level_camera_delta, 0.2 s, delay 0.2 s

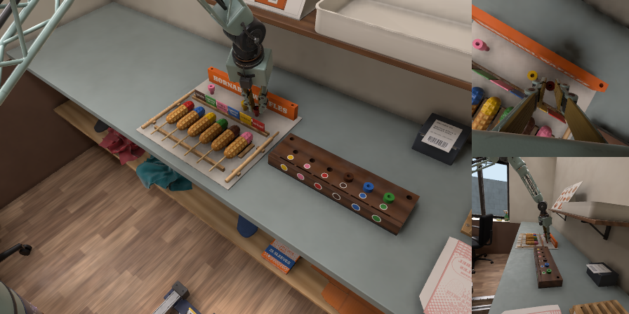R 19 789 957, 8 96 26, 95 0 -31, 23. Camera 1622, -5 74 67, 100 7 0

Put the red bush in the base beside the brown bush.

R506464492500502500477
